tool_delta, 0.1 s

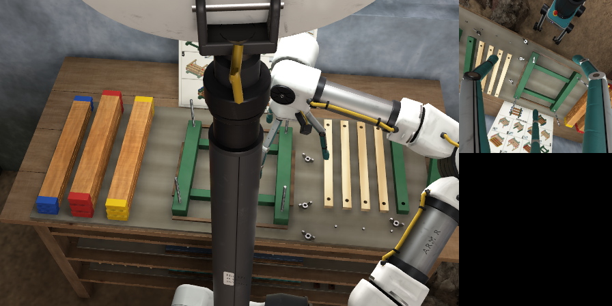R 116 989 734, 0 100 0, -98 0 20, 175, tips 0 -96 200, 83 48 200, -83 48 200. Base. Camera 1302, -1 81 59, 100 1 0

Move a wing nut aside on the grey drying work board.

R498495498500500500498t500506500i495497500m505497500
